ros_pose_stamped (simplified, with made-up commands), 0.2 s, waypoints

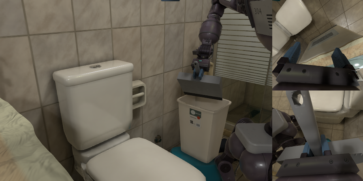R 365 -351 754, 33 62 -71, 88 -47 0, 22. L 584 421 1137, 3 0 -100, 0 100 0, 94. Camera 625 876 1105, 7 -94 -33, -100 -6 -2
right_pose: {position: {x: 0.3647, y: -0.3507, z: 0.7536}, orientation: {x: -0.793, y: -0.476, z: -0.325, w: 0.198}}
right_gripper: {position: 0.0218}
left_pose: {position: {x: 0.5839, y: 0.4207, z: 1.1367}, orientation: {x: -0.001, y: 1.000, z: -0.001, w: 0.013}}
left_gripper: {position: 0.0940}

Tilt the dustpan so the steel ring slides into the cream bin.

right_pose: {position: {x: 0.3545, y: -0.3744, z: 0.7734}, orientation: {x: -0.769, y: -0.462, z: -0.377, w: 0.229}}
right_gripper: {position: 0.0002}
left_pose: {position: {x: 0.5842, y: 0.4208, z: 1.1368}, orientation: {x: 0.000, y: 1.000, z: -0.001, w: 0.013}}
